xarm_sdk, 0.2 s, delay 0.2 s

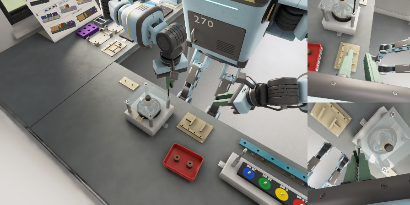R 436 -5 206, 0 0 -100, 82 -58 0, 5. L 397 184 210, -1 -71 -71, -100 1 0, 24. Base. Camera 872 272 781, -46 -38 -80, -60 80 -3
right.set_servo_cartesian([436.3, -4.8, 206.1, 179.9, 0.0, 54.6])
right.set_gripper_position(35)
left.set_servo_cartesian([397.1, 183.6, 210.4, -179.7, -45.1, -91.0])
left.set_gripper_position(182)
base.move(0.0, 0.0, 0.0)

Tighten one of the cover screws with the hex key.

right.set_servo_cartesian([437.9, -6.2, 206.1, 180.0, 0.0, 37.6])
right.set_gripper_position(0)
left.set_servo_cartesian([397.0, 183.5, 210.4, -179.7, -45.0, -91.0])
base.move(0.1, 0.0, 0.0)
